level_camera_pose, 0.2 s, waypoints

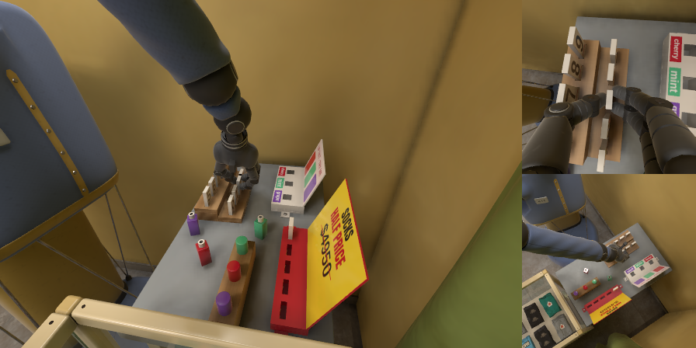R -74 393 579, -5 90 44, 99 10 -9, 4, tips 0 -13 176, 15 13 178, -15 14 178. Camera 1308, -1 54 84, 100 2 0
R481598395495590544599510491004t500500500i500500500m500500500

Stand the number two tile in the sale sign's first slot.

R481592394496590544599510489000t500523487i500481492m500481492
